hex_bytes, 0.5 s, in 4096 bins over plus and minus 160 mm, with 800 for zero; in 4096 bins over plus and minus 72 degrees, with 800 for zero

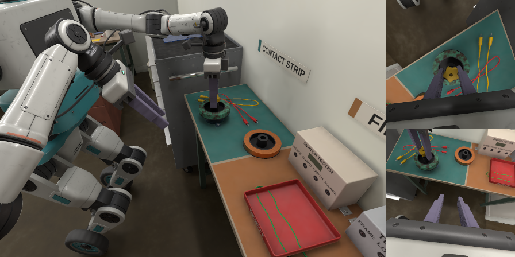R -109 321 432, 50 85 15, 29 0 -96, 39. L 47 396 619, 0 100 0, 17 0 99, 37. Base. Camera 1176, -5 64 77, 100 7 0

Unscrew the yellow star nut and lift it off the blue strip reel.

800800800800800800B197ED80A7E47FE80218BFFF800800800
